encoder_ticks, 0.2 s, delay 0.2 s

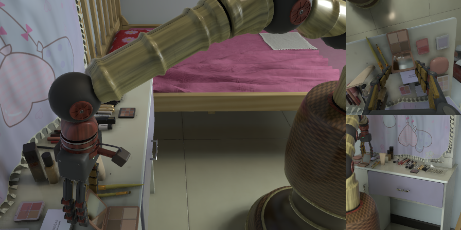R joints -70 65 -4 48 -4 65 36, 342 800 73, 9 8 -99, -57 82 1, 73. Torso joints 102. Camera -75 952 607, 56 -57 -59, -72 -70 0
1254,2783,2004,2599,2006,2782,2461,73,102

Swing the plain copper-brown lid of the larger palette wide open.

1254,2787,2002,2593,2007,2789,2461,88,102
